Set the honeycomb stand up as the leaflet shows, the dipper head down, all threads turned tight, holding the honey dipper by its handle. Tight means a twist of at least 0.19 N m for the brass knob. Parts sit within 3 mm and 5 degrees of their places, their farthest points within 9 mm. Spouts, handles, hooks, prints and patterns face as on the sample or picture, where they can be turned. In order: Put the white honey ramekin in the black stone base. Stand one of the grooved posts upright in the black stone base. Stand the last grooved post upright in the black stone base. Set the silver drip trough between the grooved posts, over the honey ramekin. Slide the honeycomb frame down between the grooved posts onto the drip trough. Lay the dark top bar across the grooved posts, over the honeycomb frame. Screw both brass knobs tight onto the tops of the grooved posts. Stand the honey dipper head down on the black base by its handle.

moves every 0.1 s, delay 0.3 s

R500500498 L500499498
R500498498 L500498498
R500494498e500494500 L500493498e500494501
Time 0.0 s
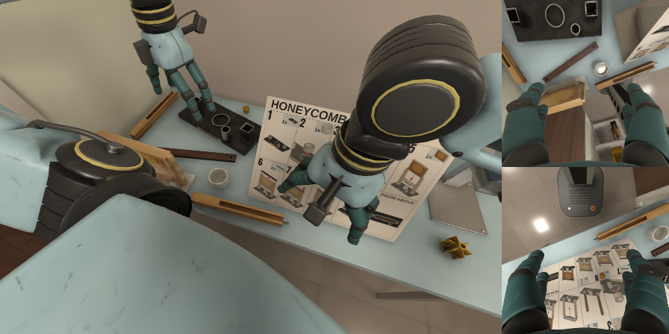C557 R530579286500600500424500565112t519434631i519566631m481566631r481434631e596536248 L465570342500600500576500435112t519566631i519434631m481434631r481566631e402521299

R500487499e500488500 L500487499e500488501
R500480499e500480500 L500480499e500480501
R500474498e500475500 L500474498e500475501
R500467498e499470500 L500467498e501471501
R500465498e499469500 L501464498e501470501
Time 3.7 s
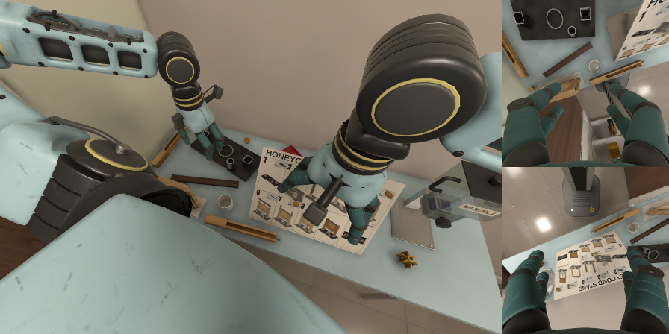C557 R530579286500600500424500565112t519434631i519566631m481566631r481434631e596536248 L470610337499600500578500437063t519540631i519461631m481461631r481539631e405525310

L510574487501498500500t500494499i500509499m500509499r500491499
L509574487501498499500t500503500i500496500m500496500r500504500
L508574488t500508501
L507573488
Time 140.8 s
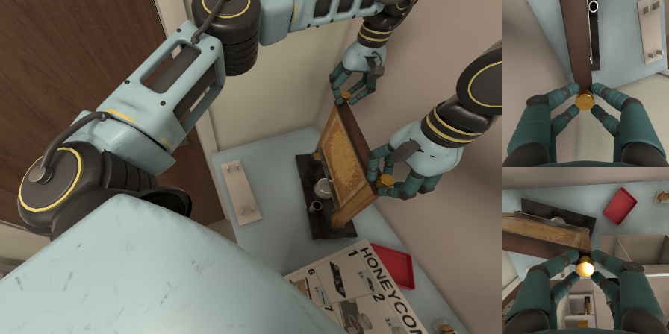C557 R566586300499600500534500406015t519484631i519516631m481516631r481484631e606546236 L563586364500600500400500502016t519516631i519484631m481484631r481516631e492536334

R499500499t500505500i500495500m500495500r500505500 L499500498t500495500i500505500m500504500r500495500
R499501499 L499501498
Ri500495500m500495500r500505500 L499502498t500495500m500504500r500495500
Rt500505500i500495500m500495500r500505500 Lt500495500i500505500m500504500r500495500
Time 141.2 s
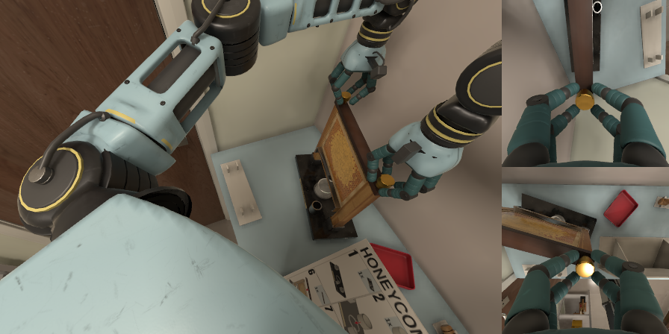C557 R566586300499600500536500407015t519484631i519516631m481516631r481484631e606546236 L563586364500600500400500500015t519516631i519484631m481484631r481516631e492536334

R500501499501501500500t500505500i500495500m500495500r500505500 L498501499500501500500t500495500i500505500m500504500r500495500
R500501499501502500500t500505500i500495500m500495500r500505500 L498501499500502500500t500495500m500504500r500495500
R499501499500508500500t500499500i500495500m500499500r500506500 L499501499500508500500t500496500i500499500m500504500r500500499
R499501499500517500500t500504498i500494497m500493497r500507497 L499501499500517500500m500505500r500501500
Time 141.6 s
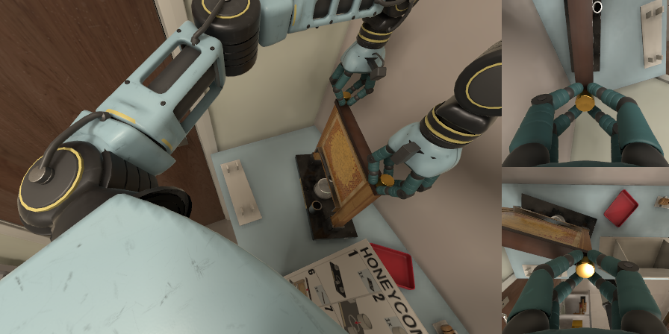C557 R566587300499600500536500407003t519490631i519510631m481510631r481490631e606546237 L563587364500600500400500500003t519509631i519490631m481489631r481510631e492537334

R499501499500535500500t500510496i500485493m500484493r500515493 L499501499500535500500m500505500
R500501499500552500500t500515494i500480489m500478489r500520489 L499501499500552500500t500497498i500506498m500504498r500495498
R500500499500564500500t500513494e499496501 L499500498500564500500t500492496i500514494m500510494r500487494
R499500499499569500500 L499500498500570500500t499489494i500520491m500516491r500480491
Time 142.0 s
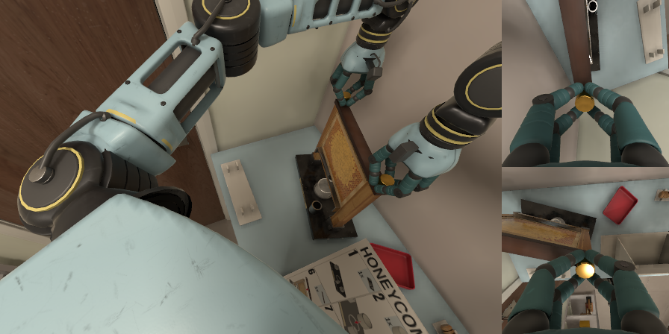C557 R566587300499600500519501402000t519493631i519506631m481507631r481494631e606547237 L563587364500600500401500517000t519505631i519489631m481492631r481510632e492537335

R499500499499572500500 L499499498501572500500t499488494i500520490m500517491r500481490
R499500499500573500500 L499499499501572500500
R499500499500573500500e500495499 L499499499501573500500
R500500499500573500500 L499499498500573500500
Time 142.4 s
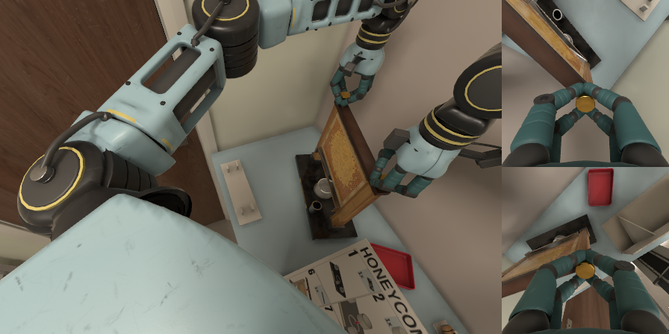C557 R566587300500600500459500409000t519495630i519506631m481506631r481494631e606546236 L563588364500600500430500572000t520504630i519492631m481495630r481506630e491538335

R500500499500573500500 L498499498500573500500
R499500499500573500500 L498499499501573500500
R499500499500573500500e500495499 L498499499501573500500
R499500499500573500500 L499499499501573500500
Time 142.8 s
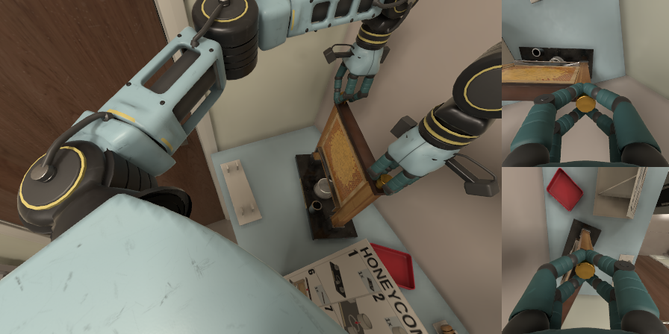C557 R566587300500600500406500467000t519495630i519506631m481506631r481494631e606545236 L563587364500600500503500600000t519503630i519492631m481495630r481506630e491538335

R499500499500573501500 L499499499501573501500
R500500499500573501500 L499499499500573500500
R500500499500573501500e499494500 L499499498500573500500
R500500499500573500500 L499499498500573500500
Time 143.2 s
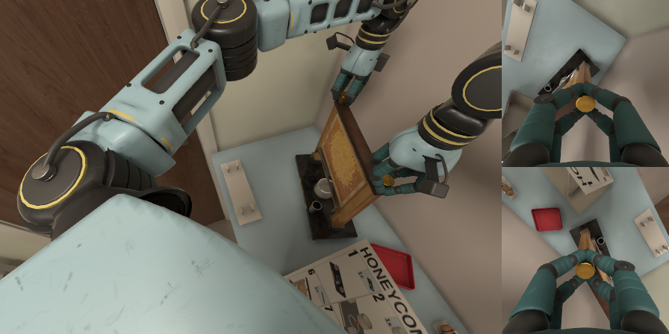C557 R566587300500600500415500553000t519495630i519506631m481506631r481494631e606543236 L563588364500600500580499560000t519503630i519492631m481495630r481506630e491539335

R499499499500573500500 L498499498501573500500
R499499499500573500500 L498499499501573500500
R499500499500573500500e500494498 L499499499501573500500
R499500498500573500500 L499499499500573500500
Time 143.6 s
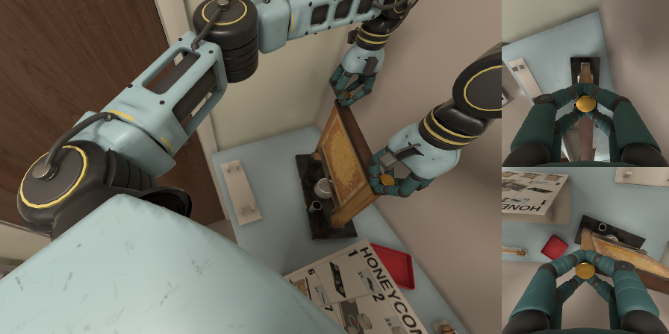C557 R566587300500600500480500598000t519495630i519506631m481506631r481494631e606541235 L563588364500600500599500484000t519503630i519492631m481495630r481506630e491540335

R499499498500573500500 L499499498500573500500
R499499498500573500500 L499499498500573500500
R499499499500573500500e499493499 L499499498500573500500
R499499499500573500500 L499498498501573500500
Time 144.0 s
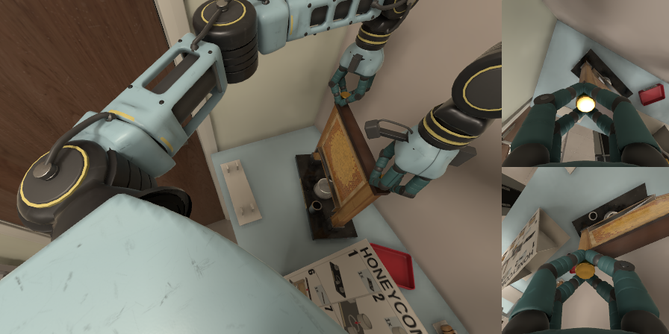C557 R566587300500600500556500583000t519495630i519506631m481506631r481494631e606539235 L563588364500600500557500418000t519503630i519492631m481495630r481506630e491541336

R500499499500573500500 L498498498501573500500
R499499499500573500500e499492498 L498499498501573500500
R499499499500573500500 L499499498500573501500
R499499499500569500500 L499499498500569501500
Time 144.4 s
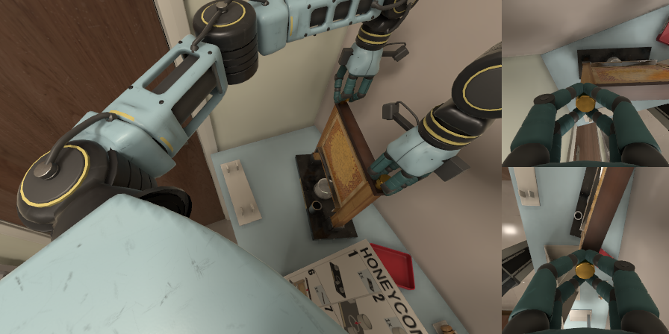C557 R566587300500600500596500527000t519495630i519506631m481506631r481494631e606538235 L563588364501600500490500400000t519503630i519492631m481495630r481506630e491541336

R499499499500551500500 L499498498500551501500
L499498498500529500500
hold
hold
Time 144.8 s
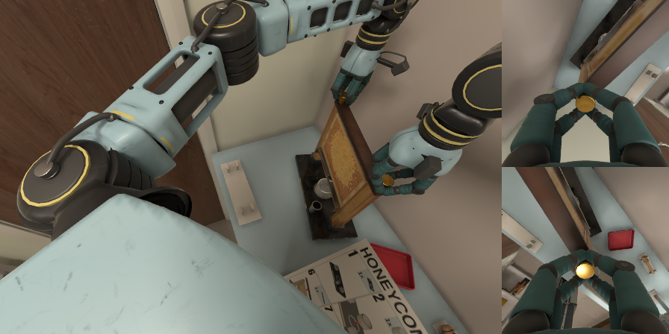C557 R566587300500600500587500452000t519495630i519506631m481506631r481494631e605535234 L563588364500600500423500436000t519503630i519492631m481495630r481506630e491542336

hold
hold
Ri500482490m500482490r500518490 Li500519490m500515492
R499498499500499500500t499506496i500488493m500488493r500512493 L498497498500499500500t499495497i500513493m500510495r500489494
